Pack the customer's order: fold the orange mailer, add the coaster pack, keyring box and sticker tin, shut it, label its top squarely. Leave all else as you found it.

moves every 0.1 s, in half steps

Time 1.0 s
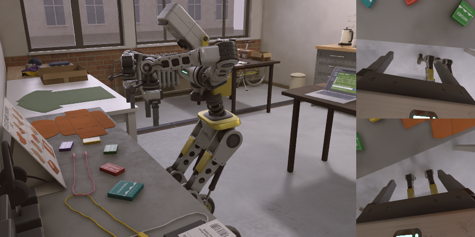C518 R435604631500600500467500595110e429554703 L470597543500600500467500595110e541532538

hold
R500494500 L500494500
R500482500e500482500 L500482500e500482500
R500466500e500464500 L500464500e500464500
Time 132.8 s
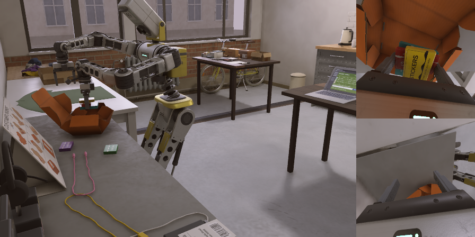C518 R329591707501600500589499546090e366531768 L374608653500600500477500597089e433566612

L499474502
L500494500
hold
hold
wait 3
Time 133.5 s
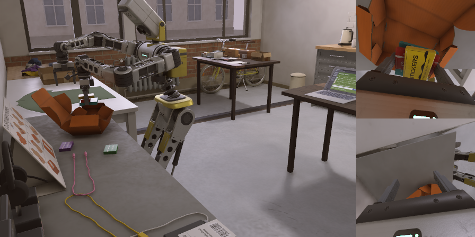C518 R329591707501600500589499546090e366531768 L374605653500600500477500597089e432564613

L524502473500496500500
L548502443500494500500
L557500430500492500500e562492438
L557500435500492500500e566478439
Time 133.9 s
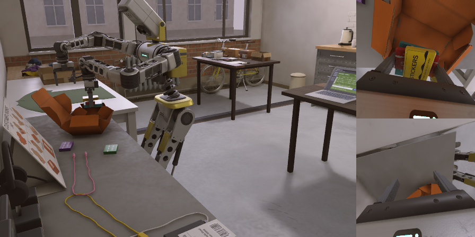C518 R329591707501600500589499546090e366531768 L384605642499600500473500596089e441564604

L556500436500492500500e569484445
L557500435500490500500
L557502435499490497500
L557502435499492497500
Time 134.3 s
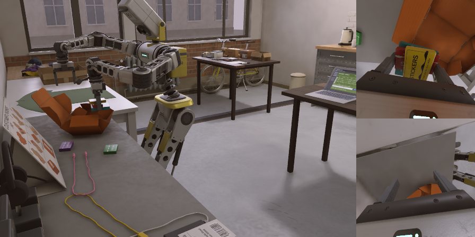C518 R329591707501600500589499546090e366531768 L396606628500600500466500594089e456563593

L557500435500492500500
L557500435500492500500
L555502434500492500500
L554502435500492500500
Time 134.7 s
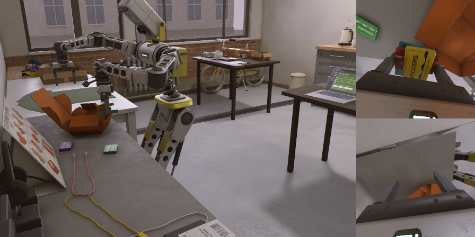C518 R329591707501600500589499546090e366531768 L408606613499600500461500592089e473562587

L556502436498490499500
L556506436498490499500
L548526443501492498500
L538550456501494498500
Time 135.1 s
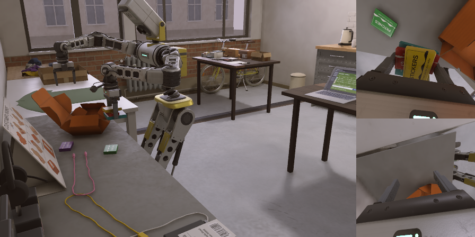C518 R329591707501600500589499546090e366531768 L420610600500600500455500589089e489560585

L521570473
L507580490
L501586498
L500584500
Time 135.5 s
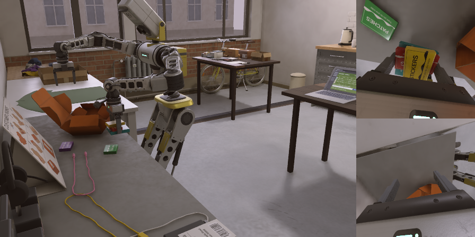C518 R329591707501600500589499546090e366531768 L421628598500600500454500589089e492564586

L500572500
L500554500
L500528500
hold
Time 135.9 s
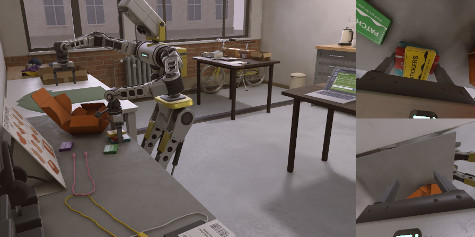C518 R329591707501600500589499546090e366530768 L421637598500600500454500589090e491568587

L500500500
hold
L500502500499500502518
hold
hold
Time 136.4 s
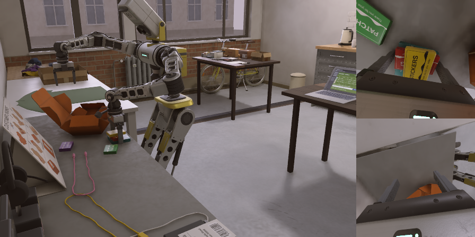C518 R329591707501600500589499546090e366531768 L421638598500600500454500589107e492568587

hold
L500492500
L500456500
L500416500
R500500500 L500396500
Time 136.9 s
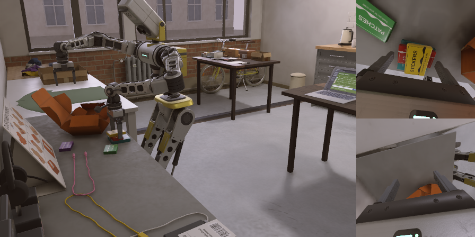C518 R329591707501600500589499546090e366531768 L421628598499600500454500589107e493566587

L499398502500502500500
L493414510497516501500e489470495
L488432521494534501500e483478496
L482456526491556503500
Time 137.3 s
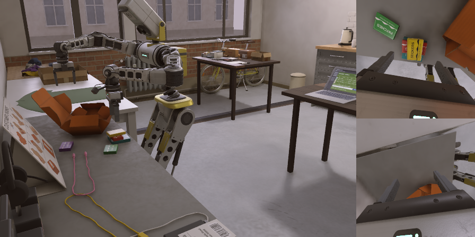C518 R329591707501600500589499546090e366530768 L420609600498600498466502594107e491560585

L478476529488574507500
L477488533487582508500
L475492536485584507500
L474494538485584507500
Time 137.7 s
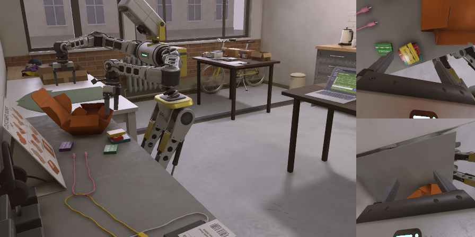C518 R329591707501600500589499546090e366530768 L415605607490599491523511597107e487560585

L474494538485584507500
L476494539487584508500
L478496546487582508500
L479500566485580507500e476498500
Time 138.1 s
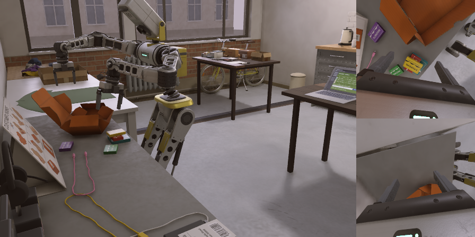C518 R329591707501600500589499546090e366530768 L410604616478597491574523563107e484561586

L479508583485578507500
L479524587488572507500
L478544577491560506500
L476570546494536505500
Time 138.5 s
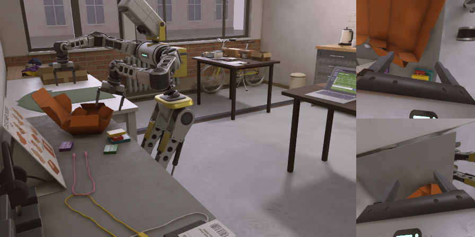C518 R329591707501600500589499546090e366531768 L405609634470595496594531514107e475564587

L473588515498512506500
L473590501
L477580499501498503500
L485548497
